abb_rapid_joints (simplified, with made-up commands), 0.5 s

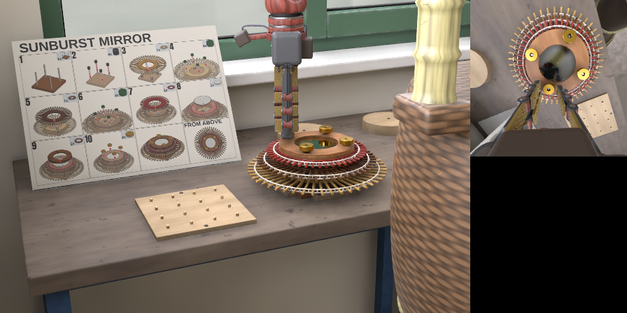R joints -22 19 42 95 0 23 129, 490 186 111, 0 0 -100, -96 29 0, 33. Torso joints 320. Camera -647 569 474, 92 -23 -33, -25 -97 -3
MoveAbsJ [-22.0,19.1,42.2,95.4,-0.2,23.2,128.9], v10, fine, tool0;
g_MoveTo 33.4;
Set_torso [320.2];

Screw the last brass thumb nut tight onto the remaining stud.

MoveAbsJ [-22.1,19.0,42.2,95.6,-0.5,22.9,65.6], v10, fine, tool0;
